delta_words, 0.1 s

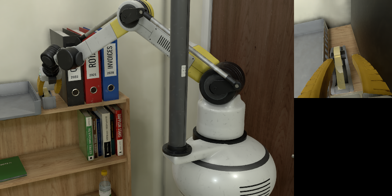R -456 501 1643, -27 77 58, 91 0 42, 53. Camera 880, 0 31 95, 100 1 0

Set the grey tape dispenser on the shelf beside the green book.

R right 7 down 3 away 4 tipaway 0 close 1
